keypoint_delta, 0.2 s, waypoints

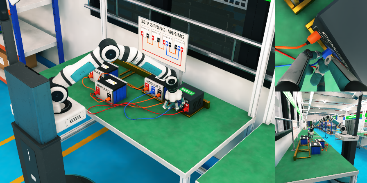R 241 1344 1900, 19 96 20, 71 1 -70, 10, tips 0 -7 144, -20 6 93, 9 16 145, -9 11 143, -26 -8 108. Base. Camera 1394, 0 54 84, 100 -1 0

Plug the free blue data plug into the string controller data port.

R507496506512499493497499508t500510494i500500500m497493496r504494496l500500500 B500500500
